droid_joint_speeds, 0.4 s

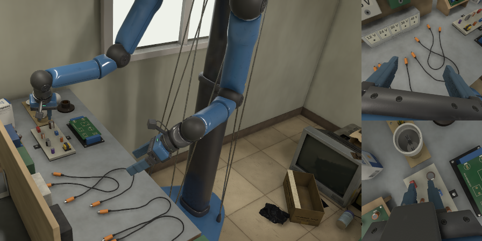R joints 2 24 66 -23 -97 110, 554 -315 91, -13 -38 -92, -92 39 -3, 26. L joints 19 -11 113 43 -75 110, 481 198 170, 59 -49 -64, -72 -68 -13, 94. Torso joints 832. Base. Camera 1019 887 901, -61 -58 -54, -73 67 11

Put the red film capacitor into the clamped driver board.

[-0.14, 0.29, -1.02, -0.60, 0.63, -0.12, 0.72, 0.00, 0.00, 0.00, 0.00, 0.00, 0.00, 0.00, 0.000, 0.000, 0.000, 0.000]
